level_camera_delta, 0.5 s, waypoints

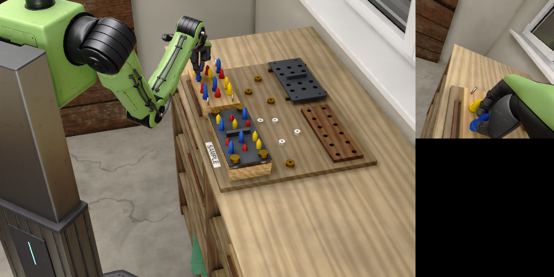R -67 954 1649, 0 100 -1, 26 1 97, 7, tips 14 35 124, 24 56 126, 7 57 126, -10 41 60. Base. Camera 1060, -2 60 80, 100 4 0

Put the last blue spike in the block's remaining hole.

R500508500500500500493t501503499i500499499m500499499r500500500 B500500500
